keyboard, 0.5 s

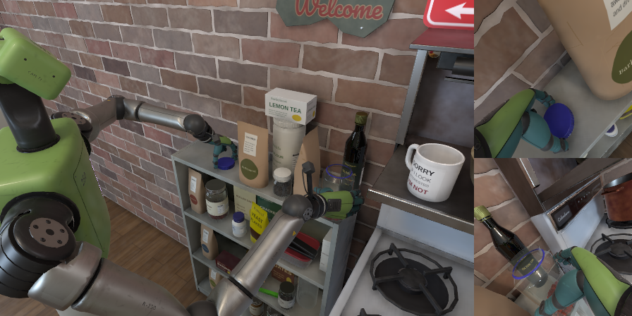R 264 591 732, 22 44 87, 97 -1 -24, 96, tips 15 -12 123, 21 106 124, 4 106 125, -13 107 122, -28 104 102. L -84 676 1059, 0 100 0, -77 0 -63, 78, tips 15 -2 126, 24 -95 126, 6 -96 126, -10 -40 65, -21 -39 58. Camera 1626, -3 53 85, 100 5 0

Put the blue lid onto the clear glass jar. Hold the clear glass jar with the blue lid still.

R> d5 f10 w18 x24 thumb 0 13 1 index 0 -14 2 middle 0 -14 0 ring 0 -14 0 little 0 -9 4 L> f3 x24 thumb 0 -16 0 index 0 10 1 middle 0 11 0
